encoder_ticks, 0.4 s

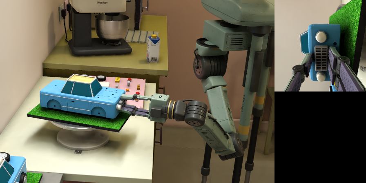R joints -93 43 43 109 -109 -69 -49, 675 279 1018, 84 -54 0, 0 0 -100, 30. Torso joints 612. Base. Camera 1086 1669 1662, -29 -88 -38, -96 29 5
988,2535,2538,3284,813,1260,1493,30,612,0,0,2048

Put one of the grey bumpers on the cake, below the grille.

932,2558,2542,3331,820,1206,1425,30,612,0,0,2048
